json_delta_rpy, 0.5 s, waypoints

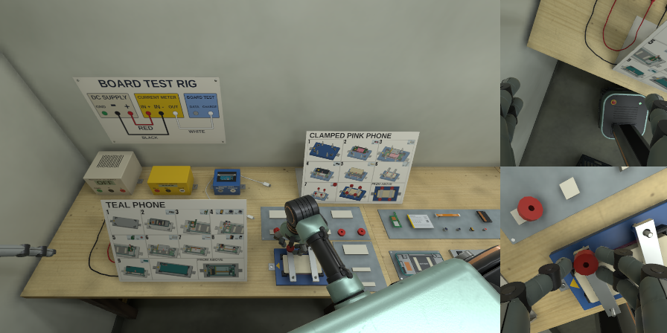R 374 -260 59, 0 0 -100, -67 -74 0, 24, tips 0 -21 145, 12 20 147, -12 20 147. L 466 408 309, 17 0 -98, 0 -100 0, 126, tips 0 75 145, 12 -74 147, -12 -74 147. Base. Head -20 49. Camera 126 -25 833, 61 -22 -76, -34 -94 0

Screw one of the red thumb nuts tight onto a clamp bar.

{"right": {"position": {"x": -1.8, "y": 0.2, "z": -0.7}, "rotation": {"roll": -0.1, "pitch": -0.2, "yaw": 66.2}, "thumb": {"thumb_x": 0.0, "thumb_y": -0.2, "thumb_z": -0.1}, "index": {"index_x": 0.0, "index_y": -0.7, "index_z": -0.3}, "middle": {"middle_x": 0.0, "middle_y": -0.9, "middle_z": -0.3}}, "left": {"position": {"x": 0.2, "y": -0.3, "z": 0.1}, "rotation": {"roll": 0.3, "pitch": 0.1, "yaw": 0.0}}, "base": {"forward": 0.0, "left": -0.2, "turn_left": 0.0}, "head": {"pan": 0.1, "tilt": 0.1}}
